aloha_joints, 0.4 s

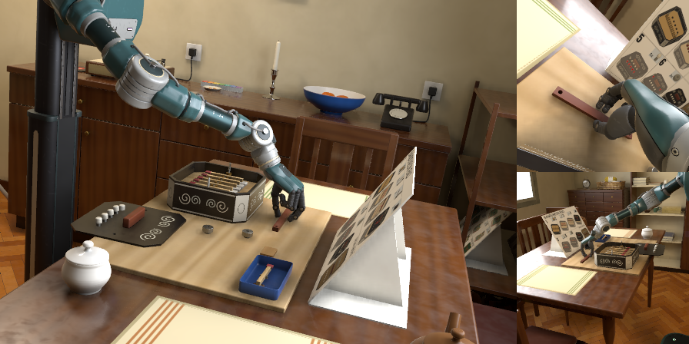R joints 57 12 -85 56 30 -46 59, 662 19 788, 0 -1 -100, 99 13 0, 20, tips 15 29 125, 24 65 126, 6 64 126, -10 40 66, -21 39 59. Torso joints 786. Base. Camera 1114 -1374 1321, -35 89 -28, 91 40 13
[0.986, 0.203, -1.489, 0.974, 0.517, -0.796, 1.024, 0.21, 0.015, 0.029, 0.125, 0.024, 0.065, 0.126, 0.006, 0.064, 0.126, -0.010, 0.040, 0.066, -0.021, 0.039, 0.059, 0.786, 0.000, 0.000, 0.000]

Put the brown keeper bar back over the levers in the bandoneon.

[0.983, 0.198, -1.488, 0.961, 0.515, -0.787, 1.022, 0.00, 0.015, 0.034, 0.124, 0.024, 0.056, 0.126, 0.006, 0.059, 0.125, -0.010, 0.040, 0.066, -0.021, 0.039, 0.059, 0.786, 0.000, 0.000, 0.000]
